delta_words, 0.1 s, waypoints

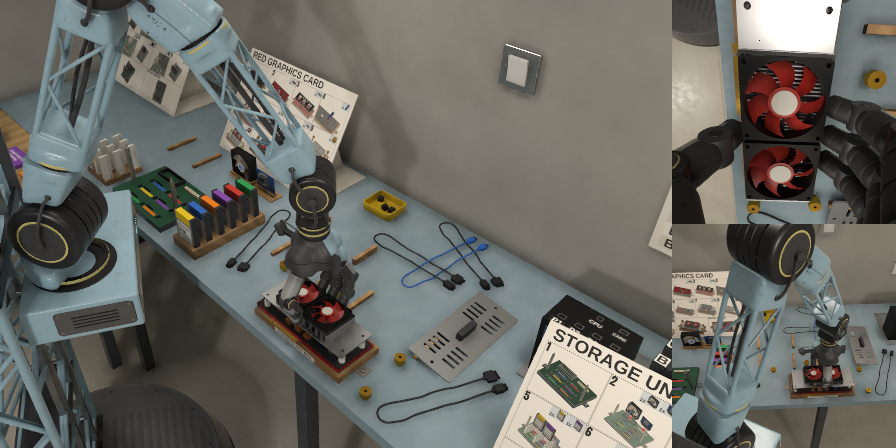R -37 896 916, 0 100 0, 72 0 69, 70, tips 0 -49 176, 30 44 178, 0 44 178, -30 44 178. Base. Camera 983, 0 61 79, 100 0 0

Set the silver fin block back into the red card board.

R left 1 down 7 ccw 1 tipright 1 close 14t500525495i500486498m500486498r500486498 B500500500
